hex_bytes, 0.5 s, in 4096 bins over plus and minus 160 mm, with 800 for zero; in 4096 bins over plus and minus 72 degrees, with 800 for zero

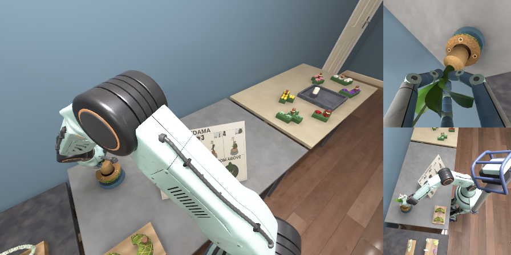R -396 590 441, -20 85 49, -67 25 -70, 14, tips 0 -18 147, 9 5 143, -14 8 146. Base. Camera 765, 0 68 73, 100 0 0

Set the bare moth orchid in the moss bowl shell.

8158188387F6814801FF0800800800800800800800800800800800800
